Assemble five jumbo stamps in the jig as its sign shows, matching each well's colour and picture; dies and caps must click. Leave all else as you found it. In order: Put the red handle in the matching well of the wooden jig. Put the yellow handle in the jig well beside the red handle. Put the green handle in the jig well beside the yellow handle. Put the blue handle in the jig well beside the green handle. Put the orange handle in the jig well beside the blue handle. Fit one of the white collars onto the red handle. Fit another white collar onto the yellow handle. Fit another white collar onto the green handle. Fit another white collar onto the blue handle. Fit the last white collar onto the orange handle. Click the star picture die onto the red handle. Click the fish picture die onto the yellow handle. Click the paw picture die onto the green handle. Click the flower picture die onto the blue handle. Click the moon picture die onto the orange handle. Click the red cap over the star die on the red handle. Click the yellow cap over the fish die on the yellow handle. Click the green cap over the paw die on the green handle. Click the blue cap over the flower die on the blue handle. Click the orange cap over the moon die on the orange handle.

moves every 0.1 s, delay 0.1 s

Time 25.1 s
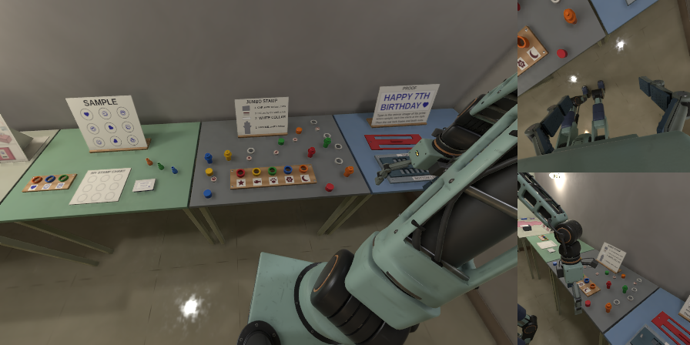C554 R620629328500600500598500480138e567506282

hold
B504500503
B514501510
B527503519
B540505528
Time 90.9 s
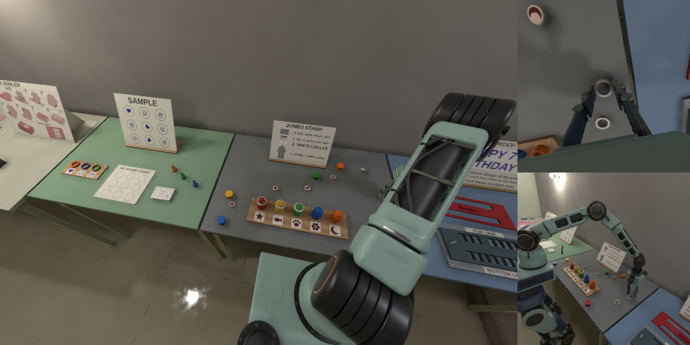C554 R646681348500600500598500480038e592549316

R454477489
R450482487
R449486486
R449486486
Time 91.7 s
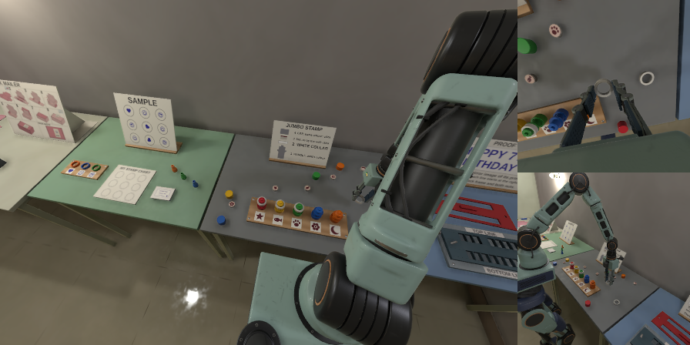C554 R603667338501600500598500480038e566521309

R448490486
R448491486
R448493487
R449495487
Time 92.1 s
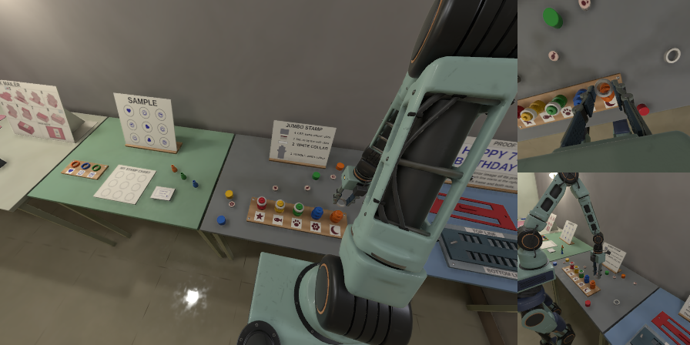C554 R580663332501600500598500480038e554513304

R455499488
R463503490
R479506495
R493506499
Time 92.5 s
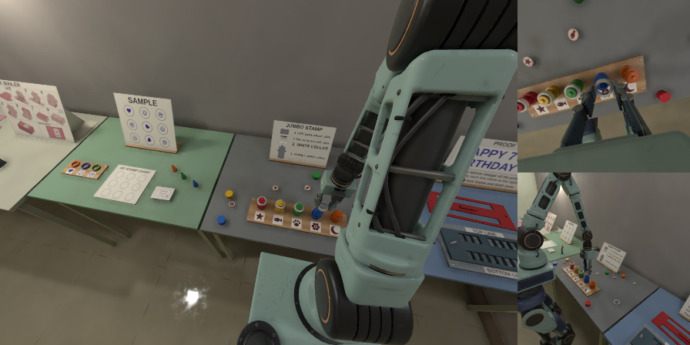C554 R565663328501600500598499480038e546511302

R500504500
hold
hold
hold
hold
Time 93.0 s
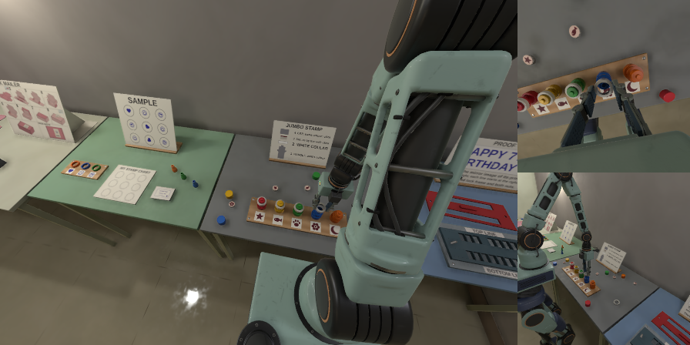C554 R565664328500600500598500480038e547512303

R501506500500500500506
R501512500
R501514501
R499512500
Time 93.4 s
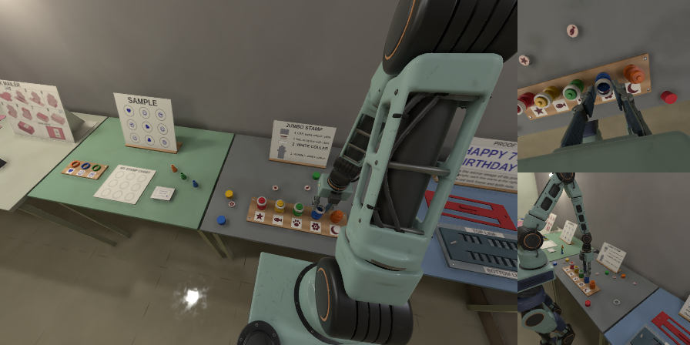C554 R565668328500600500598500480038e549515306

R500510499
R500509500500500500519
R500506500
hold
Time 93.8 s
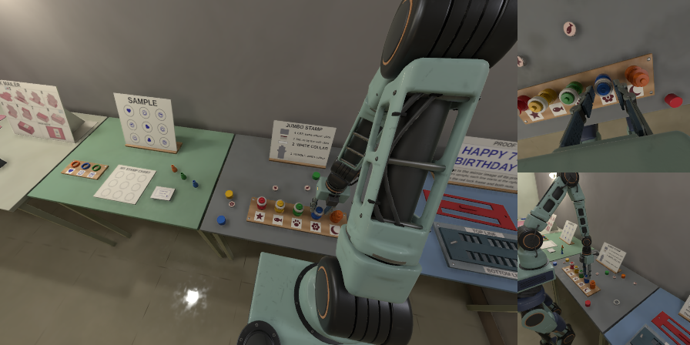C554 R565672328500600500598500480056e551517309

hold
R500500500
hold
hold
R500491500
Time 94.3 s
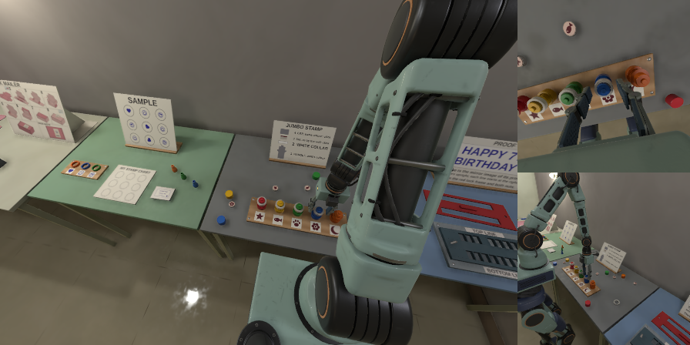C554 R565672328500600500598500480058e551517309

R503482500
R515473500
R530471499
R544481499
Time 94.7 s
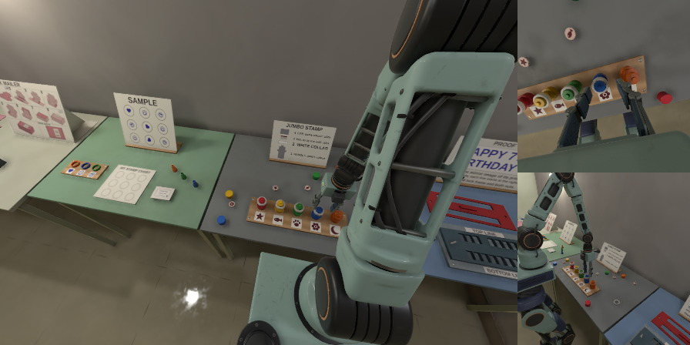C554 R571662328500600500598500480058e550511301

R551496499e523504500
R554506499e528511507
R554509499e532514509
R553512498e534516509
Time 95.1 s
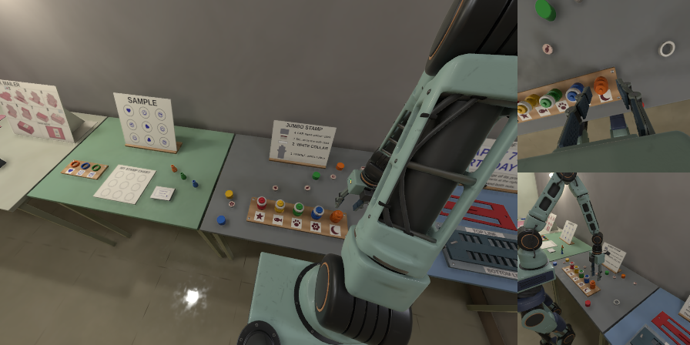C554 R594662327499600500598501480058e562514302

R552514499
R552516499
R552517499
R551519498
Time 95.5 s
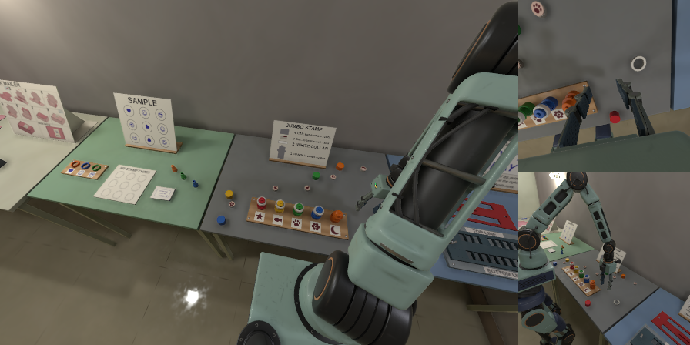C554 R617669326499600500598501480058e578524305

R549520499
R542520499
R534518500
R519514500
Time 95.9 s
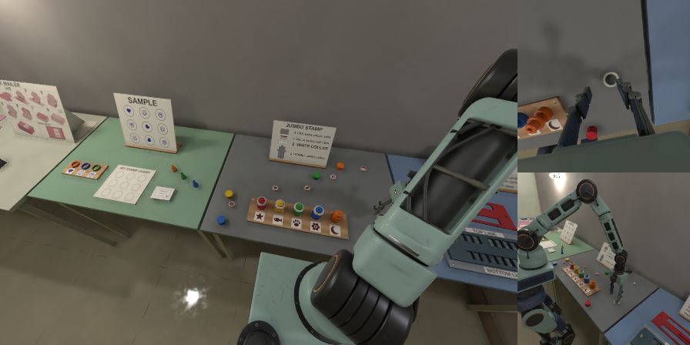C554 R635678326499600499598501480058e591535306

R506509500
R500504500
hold
hold
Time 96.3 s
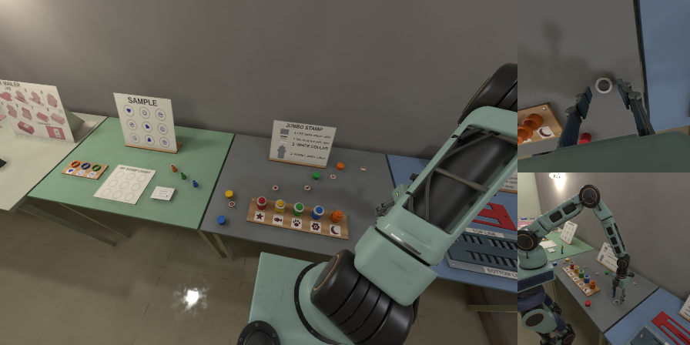C554 R637680326500600500598500480058e593537307

hold
hold
R499508500
R499514500
R500513500
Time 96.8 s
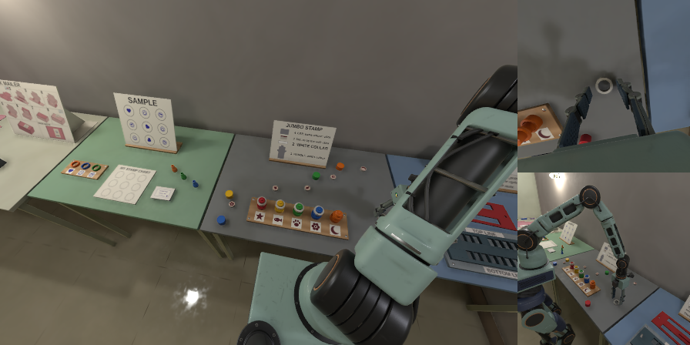C554 R637684326500600500598500480058e594539307

R501508500500500499460
R500504500500500499460
R500502500501500500460
R500501500501500500460
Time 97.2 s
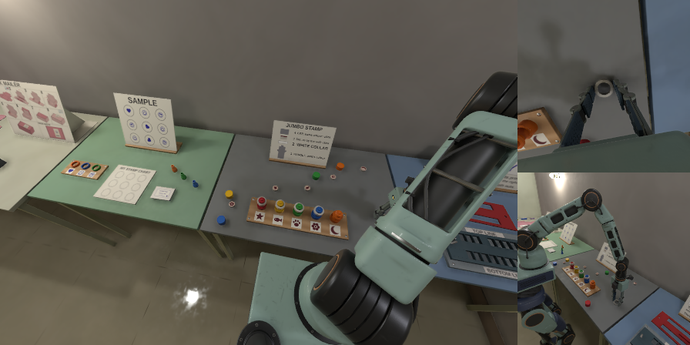C554 R637686326500600500598500480039e595540307

R500500500500500500490
R500501500500500500490
R500500500500500500490
hold
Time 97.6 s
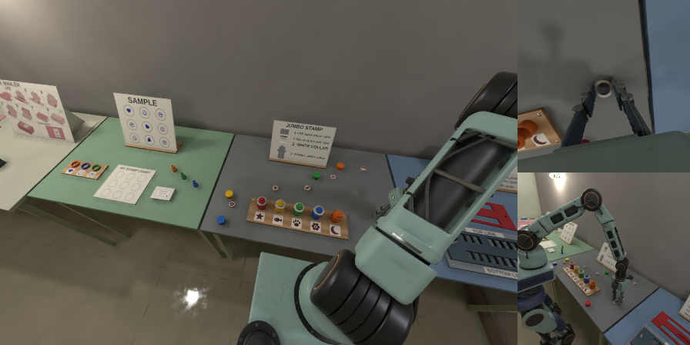C554 R637686326500600500598500480038e595540307

hold
R500494500
R498486500
R486477499
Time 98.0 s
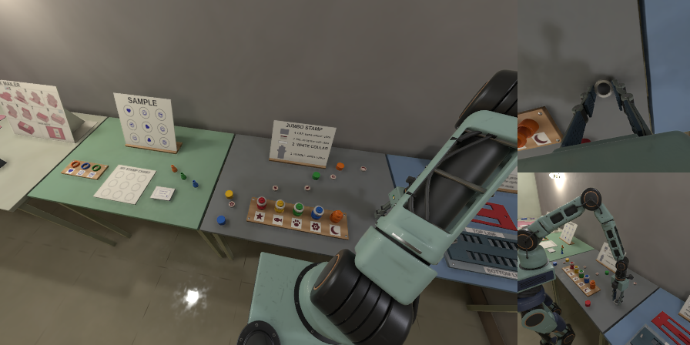C554 R636683326501600500598500480038e593538307

R472473499
R462473499e469472498
R459477498499500501500e468474499
R457481498
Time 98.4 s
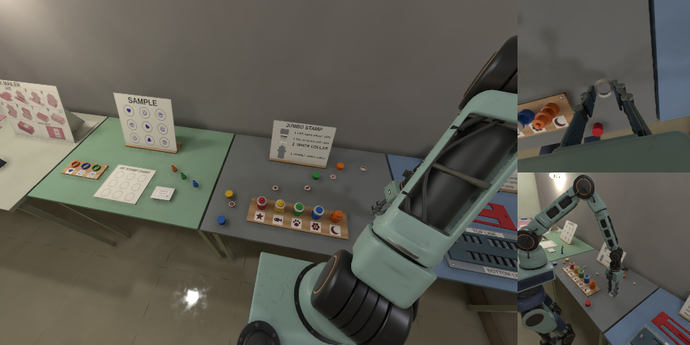C554 R622672325501600501598499480038e581526305

R457483499
R456484499
R456485498
R455487498
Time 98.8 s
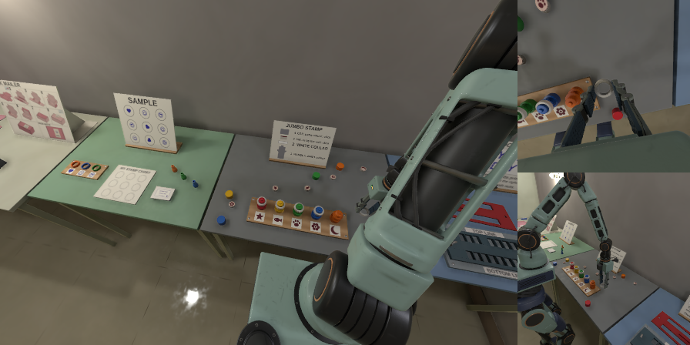C554 R603665324501600500598499480038e568517302

R456490498
R460496498
R468501499
R482505500
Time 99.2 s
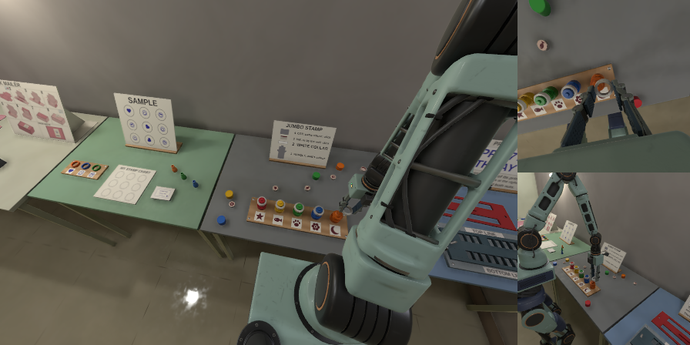C554 R586662324501600500598499480038e558512300

R494506500
R500504500
hold
hold
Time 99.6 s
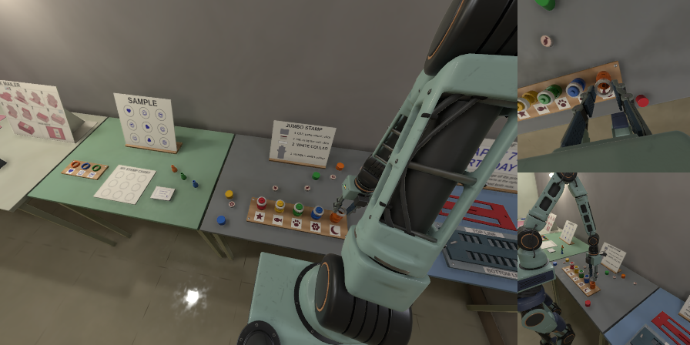C554 R584664324500600500598500480038e558513301

hold
hold
R500507500500500500506
R500513500
R500514501
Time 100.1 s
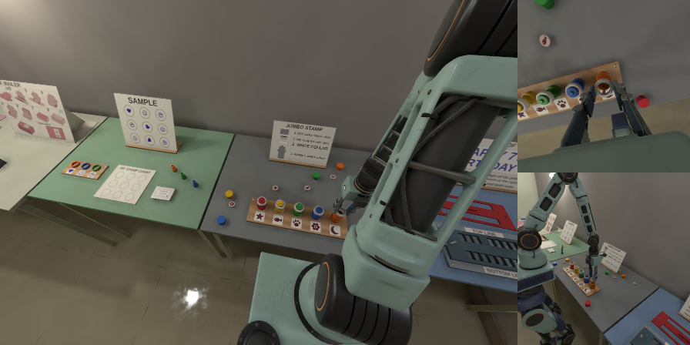C554 R584667324500600500598500480038e560515303

R500511500
R500510500
R500510500500500500519
R500506500
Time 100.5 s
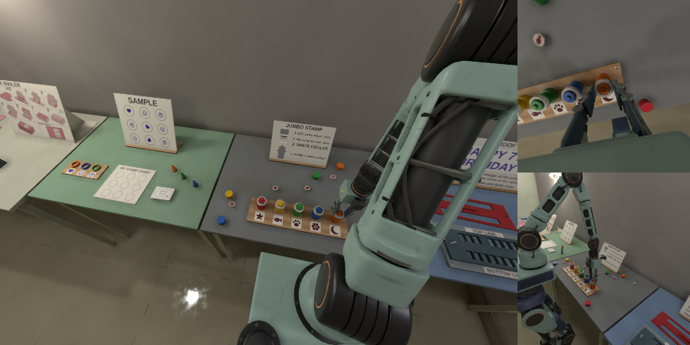C554 R584672324500600500598500480044e563518306

hold
hold
hold
hold
R500487500
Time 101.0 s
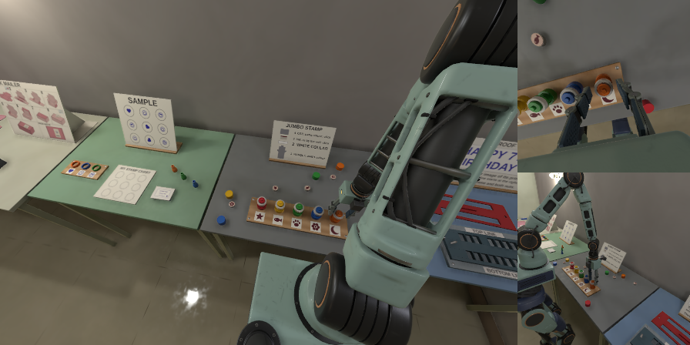C554 R584672324500600500598500480058e564518306

R497474501500500500487
R484472509
R469480519
R460492526
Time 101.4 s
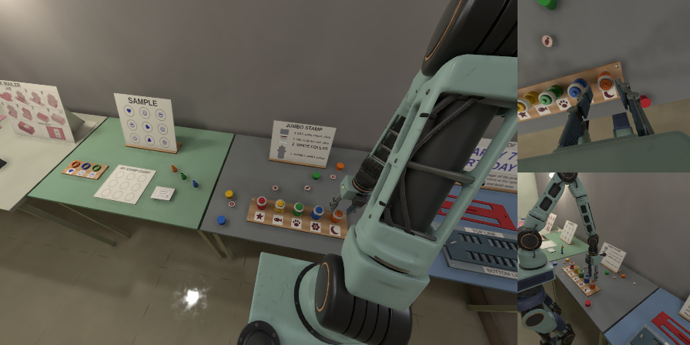C554 R579663327500600500598500480044e552512302

R456501528
R456507527e469509514
R456510528e471511515
R457512527e473513515
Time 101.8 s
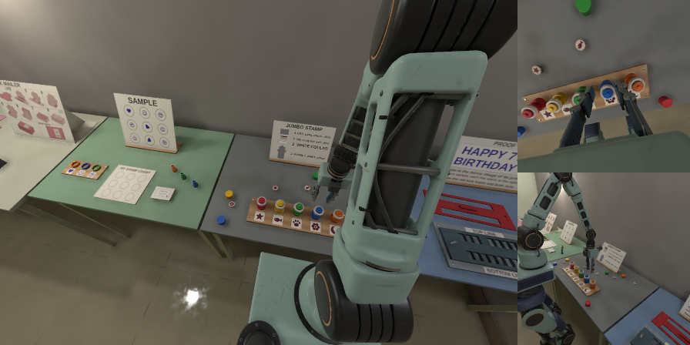C554 R561663338501600499598499480045e538515307

R456513527501500501500e473514515
R457514527
R457515527
R458516526
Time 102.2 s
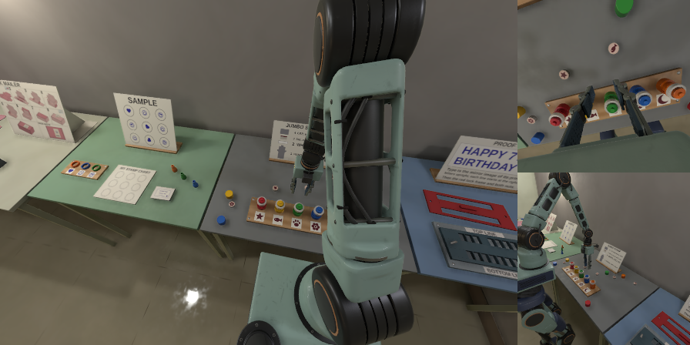C554 R542669351500600500598500480045e526522314

R459516525
R463517523
R471516518
R484513510
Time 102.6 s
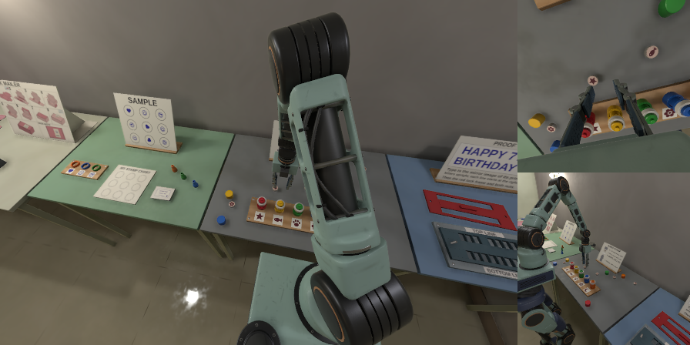C554 R525676361500600500598499480045e515531319

R495509503
hold
R501501500
hold
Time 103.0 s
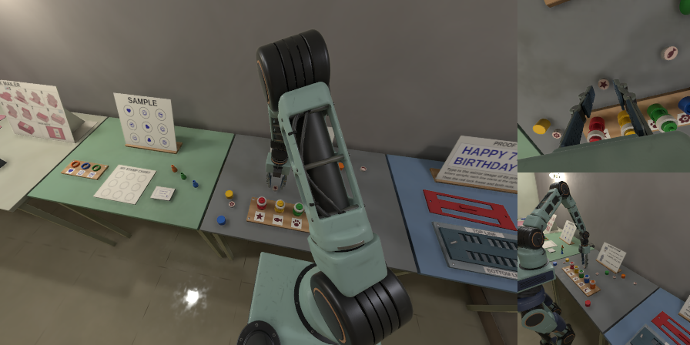C554 R523680363500600500598500480045e515533320

hold
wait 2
R500506501
R500513501
R500512501
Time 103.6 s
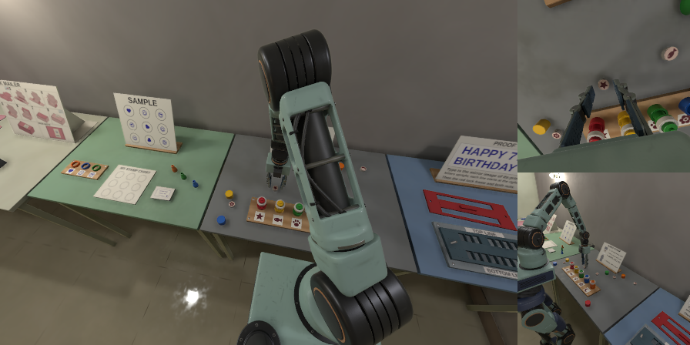C554 R523682363500600500598500480045e515535322

R500507500500500500460
R500504500500500500460
R500503500500500500460
R500501500500500500468
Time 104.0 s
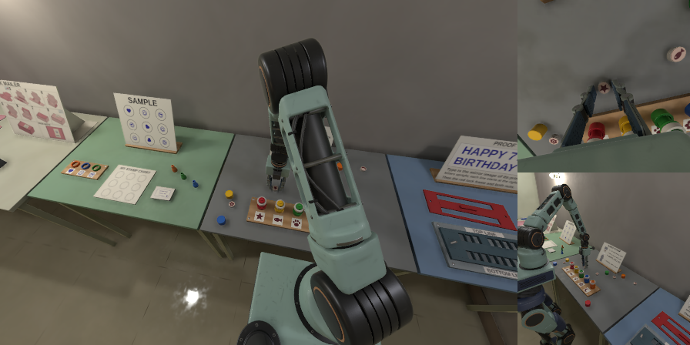C554 R523685363500600500598500480027e515537323

hold
hold
R500493500
R499485498
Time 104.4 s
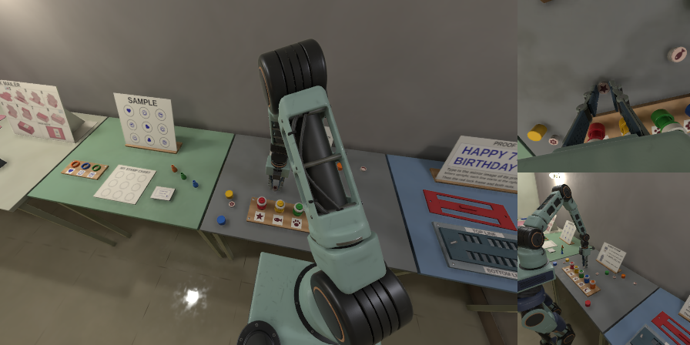C554 R523685363500600500598500480026e515536322

R494474491
R488467482
R482466475
R480469471
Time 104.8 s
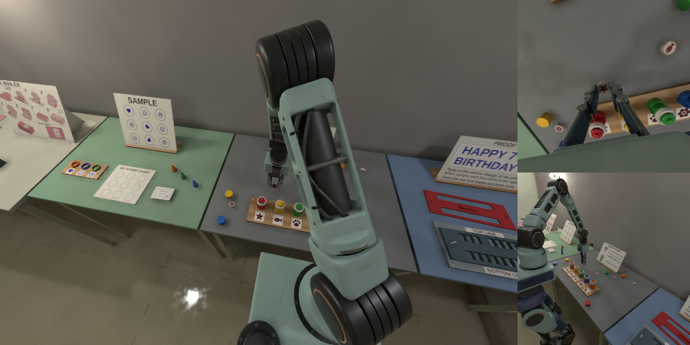C554 R519672358500600501598500480026e512525312

R478473468
R478477468
R479486471e489486472
R483495476e490493481
